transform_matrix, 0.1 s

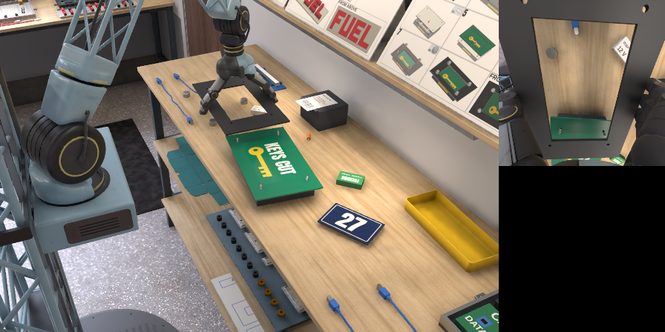R 584 348 93, 4 1 -100, 100 -2 4, 152, tips 0 -113 162, 30 110 165, 0 110 165, -30 111 165. Camera 98 -1019 869, 29 77 -57, 93 -37 -2
matrix: 0.016 0.999 0.044 0.584 1.000 -0.016 0.006 0.348 0.007 0.044 -0.999 0.093; gripper: 0.152; thumb: 0.000 -0.113 0.162; index: 0.030 0.110 0.165; middle: 0.000 0.110 0.165; ring: -0.030 0.111 0.165

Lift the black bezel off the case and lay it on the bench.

matrix: 0.009 0.999 0.043 0.585 1.000 -0.009 0.006 0.381 0.006 0.043 -0.999 0.094; thumb: 0.000 -0.102 0.169; index: 0.030 0.102 0.169; middle: 0.000 0.103 0.169; ring: -0.030 0.105 0.168
